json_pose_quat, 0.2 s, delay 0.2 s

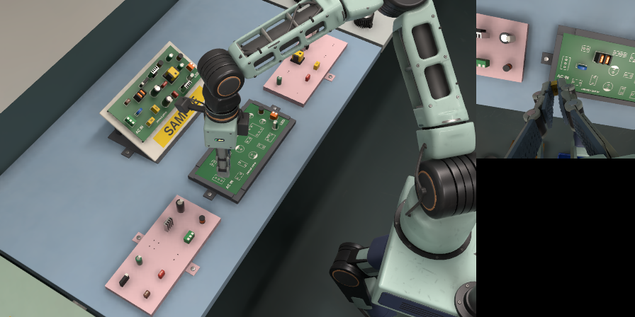R 469 12 104, 0 0 -100, 27 -96 0, 9. Base. Camera 172 693 1158, 21 -55 -81, -93 -36 0
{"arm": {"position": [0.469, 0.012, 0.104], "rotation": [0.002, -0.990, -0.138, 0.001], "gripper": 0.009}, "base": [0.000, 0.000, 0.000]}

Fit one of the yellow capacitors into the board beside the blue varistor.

{"arm": {"position": [0.458, -0.062, 0.091], "rotation": [0.000, -0.997, 0.077, 0.003], "gripper": 0.000}}
